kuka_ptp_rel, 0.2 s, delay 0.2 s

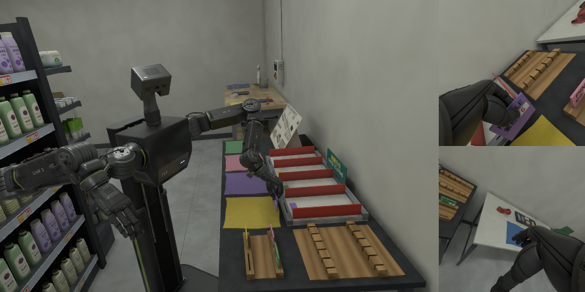R joints 68 112 -43 121 102 -72 16, 359 -442 377, 0 0 -100, 100 0 0, 81, tips 13 -10 103, 18 89 104, 3 90 105, -11 90 102, -24 88 86. L joints 104 48 -128 123 37 -65 115, 501 181 125, 9 -10 -99, -95 -30 -5, 0, tips 14 -35 104, 17 -47 105, 3 -44 104, -10 -39 102, -23 -43 92. Torso joints 744. Base. Camera 881 -773 782, -52 77 -37, 85 52 -10

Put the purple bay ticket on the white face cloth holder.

L: PTP_REL {A1 -3.34, A2 2.72, A3 1.18, A4 -3.25, A5 -2.04, A6 3.85, A7 -2.61}
L: SET_thumb({thumb_x -2.0, thumb_y 0.4, thumb_z 1.7})
L: SET_ring({ring_x 0.1, ring_y 0.0, ring_z -1.0})
